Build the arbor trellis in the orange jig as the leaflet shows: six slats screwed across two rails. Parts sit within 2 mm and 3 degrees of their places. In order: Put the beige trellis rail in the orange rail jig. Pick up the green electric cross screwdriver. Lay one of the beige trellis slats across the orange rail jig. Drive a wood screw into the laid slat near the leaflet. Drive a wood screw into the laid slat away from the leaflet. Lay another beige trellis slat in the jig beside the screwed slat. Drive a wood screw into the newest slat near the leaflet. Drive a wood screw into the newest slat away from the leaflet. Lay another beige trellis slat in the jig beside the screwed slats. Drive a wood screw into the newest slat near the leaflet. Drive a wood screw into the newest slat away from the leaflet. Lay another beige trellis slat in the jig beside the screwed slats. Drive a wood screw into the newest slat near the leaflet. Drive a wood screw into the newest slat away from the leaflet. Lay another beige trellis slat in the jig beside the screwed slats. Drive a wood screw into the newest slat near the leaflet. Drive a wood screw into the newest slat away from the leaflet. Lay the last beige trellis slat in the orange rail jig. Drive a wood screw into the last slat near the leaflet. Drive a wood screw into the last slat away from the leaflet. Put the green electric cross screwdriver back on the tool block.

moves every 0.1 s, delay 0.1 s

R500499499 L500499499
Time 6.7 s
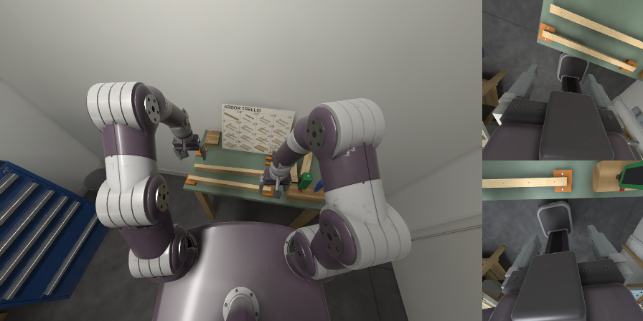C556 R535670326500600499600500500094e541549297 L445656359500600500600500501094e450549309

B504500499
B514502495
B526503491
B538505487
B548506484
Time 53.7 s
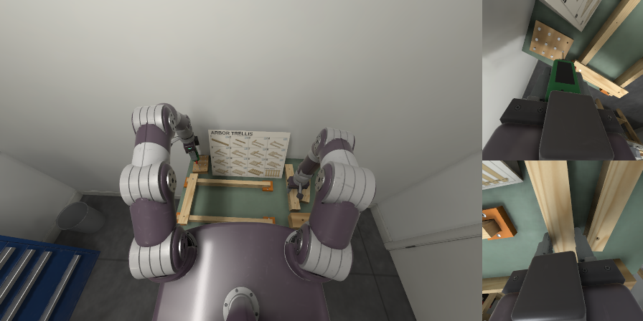C556 R573719345500600500600500499044e568594327 L436683381499600499530500405046e444578331

R500484498 L500472499
R500486498 L500467496
R500491499 L500467490
L500470482
L499479468500500500500
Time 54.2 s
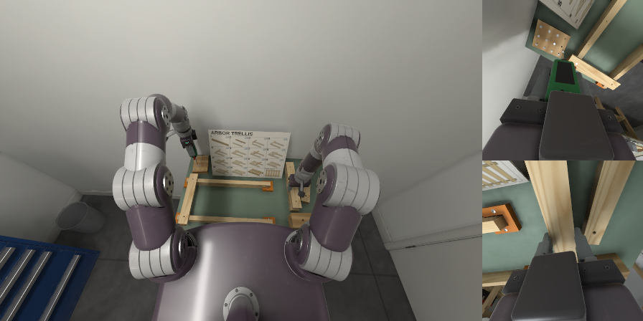C556 R573713344500600500600500499044e567588325 L436669378499600500530500405046e445568325

L498488454
L496495447
R500499498501500500500 L494497445
L493498445
L493498446
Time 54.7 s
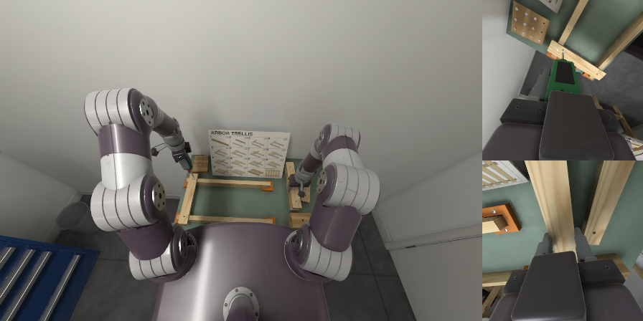C556 R573713344500600500600500499044e567588325 L435665353499600501530501405046e445554311

L492497447
L492497446
L492496446500500501500
L492497447
L492499449
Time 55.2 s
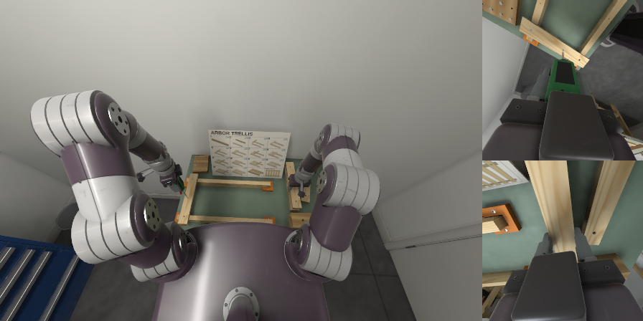C556 R573713345500600500600500499044e567588325 L431664326499600501530502405046e443545295

L493502455
L495506468
L497509480
R500499500 L499506490
hold
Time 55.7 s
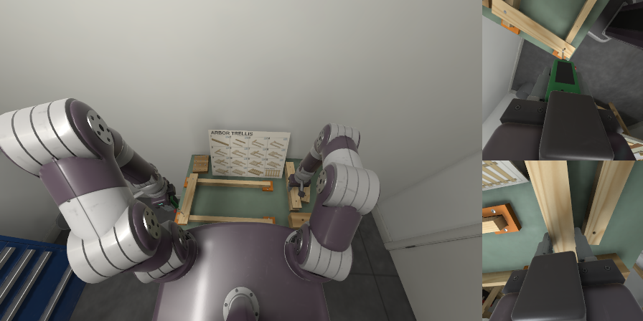C556 R573713345500600500600500499044e567588326 L429667309499600501530501405046e441543288

hold
hold
hold
hold
L499499499
hold
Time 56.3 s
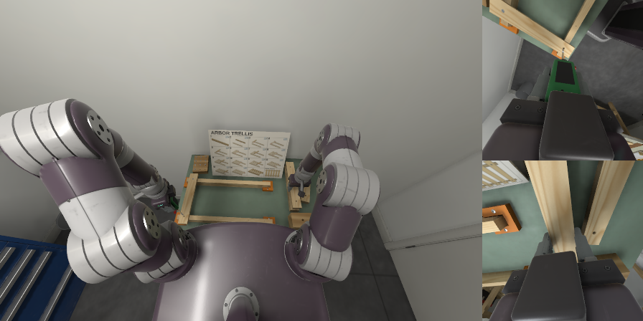C556 R573713345500600500600500499044e567588325 L429667308499600500530501405046e441543288

R499499499
L500499499
hold
hold
L501499499
L501501498
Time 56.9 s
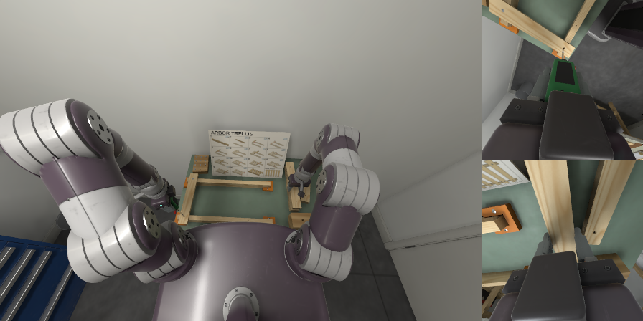C556 R572713345500600500600500499044e567588325 L429667308499600500530501405046e440544288

L502503497
L501504498
L501504499
L500504499
L500504499
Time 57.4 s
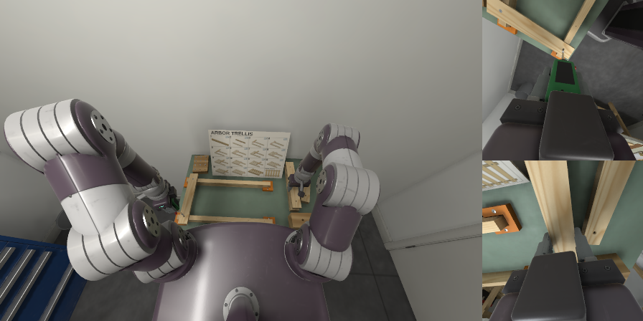C556 R572713345500600500600500499044e567588325 L429670308499600500530501405046e440545290

L500504499
L500504499
hold
hold
hold
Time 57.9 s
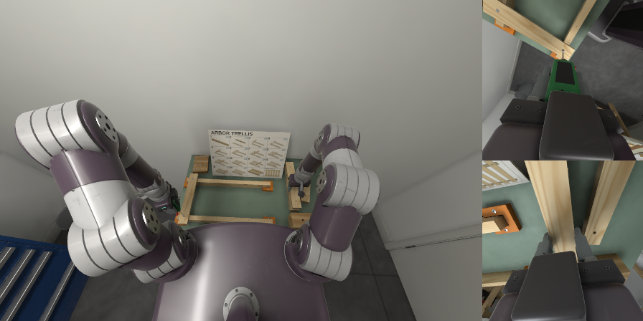C556 R572713345500600500600500499044e567588325 L429672308499600500530501405046e439547292

L500499498
L500501499
L500503499
L500503499
L500502498
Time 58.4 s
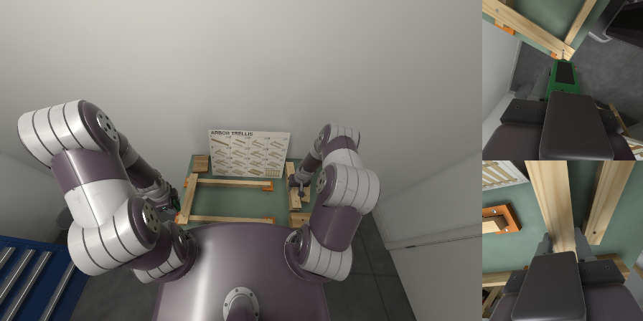C556 R572713345500600500600500499044e567588325 L429673308499600500530501405046e438548293

L500503498
hold
hold
hold
hold
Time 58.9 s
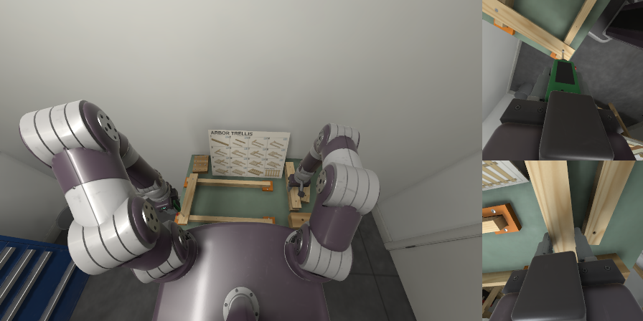C556 R572713345500600500600500499044e567588326 L429673308499600500530501405046e438548293

L500502499500500500500
L500504499
L499507499
L499509499
hold
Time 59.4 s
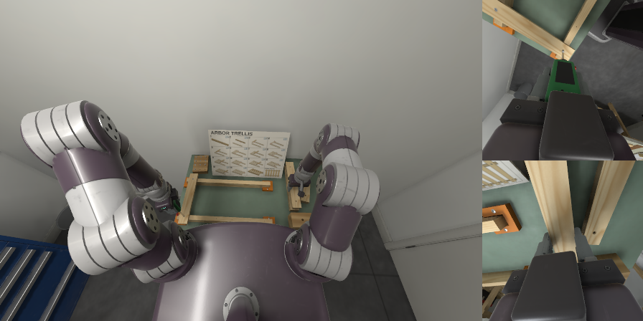C556 R572713345499600500600501499044e567588326 L429674309498600500530501405046e437549294

L499510499
hold
hold
L499510500
L499510500500502499500
